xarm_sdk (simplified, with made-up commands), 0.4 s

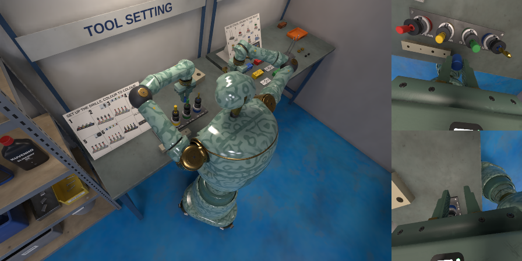R 352 -352 246, 0 -1 -100, -100 -2 0, 30. L 408 -4 241, -1 1 -100, -2 -100 -1, 21. Base. Camera -184 490 1069, 39 -40 -83, -64 -76 7
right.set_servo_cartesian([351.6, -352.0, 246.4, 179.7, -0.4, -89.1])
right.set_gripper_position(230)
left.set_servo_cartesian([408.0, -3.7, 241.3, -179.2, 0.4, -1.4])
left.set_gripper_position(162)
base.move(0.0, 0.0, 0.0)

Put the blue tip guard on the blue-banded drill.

right.set_servo_cartesian([351.3, -351.8, 246.5, 179.7, -0.3, -89.1])
left.set_servo_cartesian([426.2, -111.6, 239.1, -179.8, 0.0, -1.4])
left.set_gripper_position(3)
